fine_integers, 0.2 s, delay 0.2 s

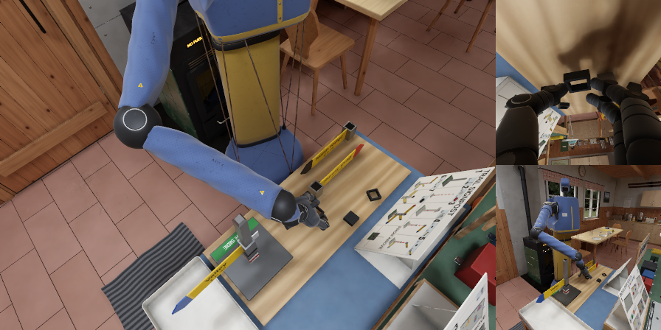R 750 -9 846, -23 52 -82, -96 -23 13, 35, tips 0 -30 177, 15 30 178, -15 25 177. Base. Camera 1137 -293 1922, -52 8 -85, 30 95 -10
75047,-901,84561,-21407,17570,7723,3515,0,-3014,17659,1517,2977,17811,-1517,2526,17704,0,0,0

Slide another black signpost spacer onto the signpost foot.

75862,-4346,94164,-21424,17544,7808,1888,0,-2299,17458,1517,2184,17616,-1517,2176,17700,-3,3,3
